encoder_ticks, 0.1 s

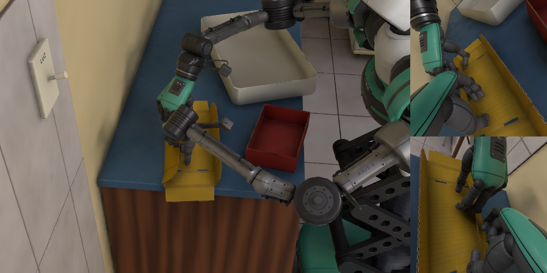R joints 83 36 -70 89 75 -62 -5, 602 -58 20, -2 -4 -100, 60 80 -4, 22, tips 17 23 106, 16 75 107, 6 43 74, -10 40 66, -21 39 59. L joints 70 25 -47 78 82 -81 -50, 584 44 17, 1 -3 -100, -5 100 -3, 30, tips 15 -24 124, 23 -69 126, 7 -69 126, -10 -40 66, -22 -39 59. Torso joints 146. Base. Camera 554 1113 981, -1 -76 -65, -100 2 -1
2995,2457,1255,3061,2899,1338,1996,22,17,23,106,16,75,107,6,43,74,-10,40,66,-21,39,59,2848,2328,1518,2935,2981,1130,1480,30,15,-24,124,23,-69,126,7,-69,126,-10,-40,66,-22,-39,59,146,0,0,2048

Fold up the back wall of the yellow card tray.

2995,2452,1251,3055,2902,1330,1991,20,17,22,107,17,71,108,6,43,75,-10,40,66,-21,39,59,2832,2327,1519,2926,2984,1143,1464,31,15,-24,126,23,-69,126,7,-69,126,-10,-40,66,-21,-39,60,145,0,0,2048
